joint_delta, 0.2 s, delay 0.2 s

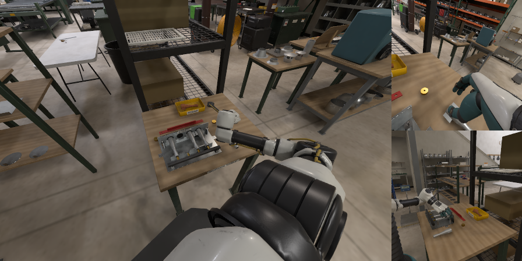R joints -21 60 108 4 -80 120, 368 -583 121, 32 -16 -93, 2 -98 18, 34, tips 15 22 124, 24 71 126, 7 72 125, -10 41 66, -21 39 59. Torso joints 440. Base. Head -42 47. Camera 49 -60 682, 50 -46 -73, -67 -74 0

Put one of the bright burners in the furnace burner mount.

R558361440396410506501t500499500i500501500m500500500r500500499l499500500
